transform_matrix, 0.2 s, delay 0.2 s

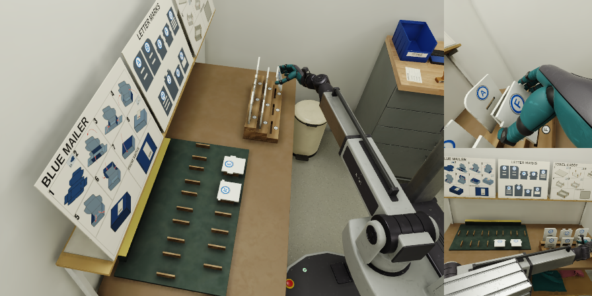R 131 -902 156, 83 -36 -44, -36 -93 7, 89, tips 15 -5 122, 21 101 120, 4 98 123, -12 100 119, -29 96 101. Base. Camera 676 371 1139, -14 -65 -75, -98 18 3
matrix: 0.429 -0.364 0.826 0.131 -0.100 -0.929 -0.357 -0.902 0.898 0.070 -0.435 0.156; gripper: 0.089; thumb: 0.015 -0.005 0.122; index: 0.021 0.101 0.120; middle: 0.004 0.098 0.123; ring: -0.012 0.100 0.119; little: -0.029 0.096 0.101
base: 0.000 0.000 0.000

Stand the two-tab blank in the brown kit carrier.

matrix: 0.343 -0.374 0.862 0.134 -0.066 -0.924 -0.375 -0.925 0.937 0.072 -0.342 0.120; gripper: 0.074; thumb: 0.015 0.008 0.124; index: 0.021 0.093 0.122; ring: -0.012 0.095 0.120
